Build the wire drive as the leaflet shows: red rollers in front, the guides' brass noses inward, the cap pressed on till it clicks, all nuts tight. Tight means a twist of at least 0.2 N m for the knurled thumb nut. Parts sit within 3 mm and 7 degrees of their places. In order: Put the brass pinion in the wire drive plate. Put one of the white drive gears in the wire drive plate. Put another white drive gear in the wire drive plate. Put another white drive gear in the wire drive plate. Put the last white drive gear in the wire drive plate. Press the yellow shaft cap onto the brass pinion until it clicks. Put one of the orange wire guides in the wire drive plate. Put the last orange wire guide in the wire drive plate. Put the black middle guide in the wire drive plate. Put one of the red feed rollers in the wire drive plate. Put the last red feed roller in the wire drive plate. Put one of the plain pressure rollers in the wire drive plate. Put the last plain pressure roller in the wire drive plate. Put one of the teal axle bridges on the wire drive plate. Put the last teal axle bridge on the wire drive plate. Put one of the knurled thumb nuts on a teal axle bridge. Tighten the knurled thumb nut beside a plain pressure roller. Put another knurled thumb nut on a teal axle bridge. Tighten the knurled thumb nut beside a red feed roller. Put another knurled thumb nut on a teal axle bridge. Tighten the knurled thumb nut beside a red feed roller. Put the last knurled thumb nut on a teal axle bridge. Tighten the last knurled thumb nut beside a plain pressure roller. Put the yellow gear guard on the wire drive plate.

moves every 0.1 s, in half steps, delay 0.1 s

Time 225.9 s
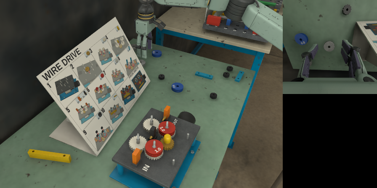C540 R502646495501600499450500413069e592594487

R476550511502516502500
R492530502
hold
hold
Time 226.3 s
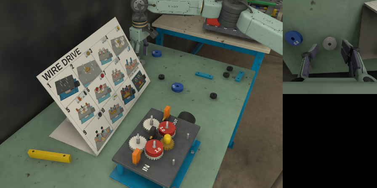C540 R500654496500600500444500417069e589598485

hold
R498500498
hold
R500510500
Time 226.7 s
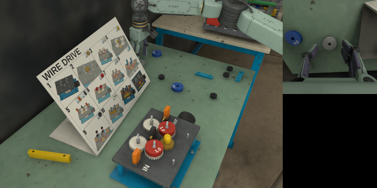C540 R499653496500600500444500417069e589598485

R500526502
R500534502
R500532500
R500524500
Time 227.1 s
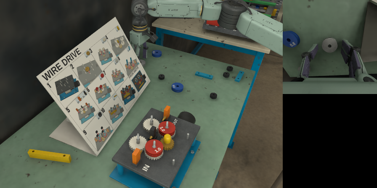C540 R499659496500600500444500417069e589601486

hold
hold
R500500500500500500460
R500500500500500500460
